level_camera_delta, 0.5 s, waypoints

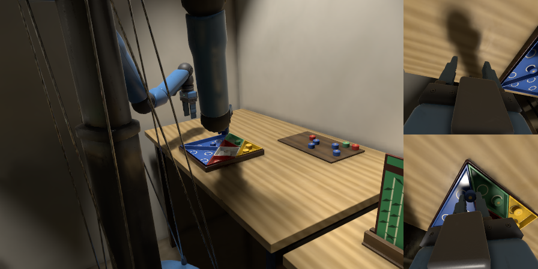R 61 420 1244, 6 98 16, 95 -1 -32, 25. L -95 376 1414, 0 100 0, 52 0 -85, 60. Base. Camera 485, -3 33 94, 100 9 0

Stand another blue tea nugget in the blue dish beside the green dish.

R470502502500499501498 L500500500 B500500500
